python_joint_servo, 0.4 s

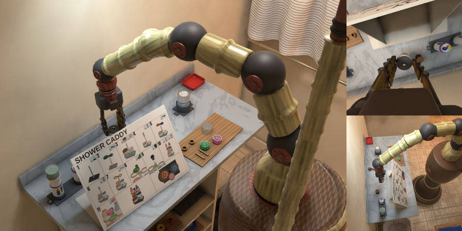R joints 6 30 46 55 0 51 -155, 703 -65 183, -3 0 -100, 50 86 -1, 50. Torso joints 413. Base. Camera -72 898 1370, 35 -65 -68, -88 -48 1
arm.servo_j([0.097, 0.519, 0.807, 0.956, 0.000, 0.884, -2.710])
arm.gripper.move(0.050)
torso.move(0.413)
base.move(0.000, 0.000, 0.000)

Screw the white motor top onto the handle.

arm.servo_j([-0.044, 0.635, 0.738, 0.863, 0.002, 0.914, -2.790])
arm.gripper.move(0.045)
